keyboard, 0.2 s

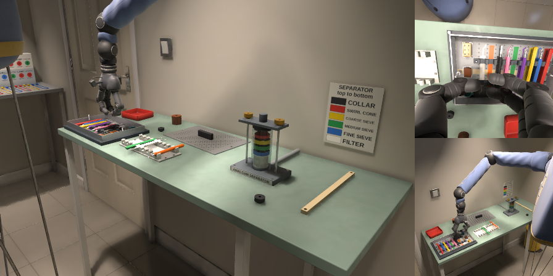R -399 329 1285, -5 100 5, -71 -7 70, 12, tips 0 -18 158, 15 17 160, -15 16 160. Base. Camera 1267, 0 32 95, 100 0 0

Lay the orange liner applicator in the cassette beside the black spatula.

> d36 r1 s37 i1 j1 x1
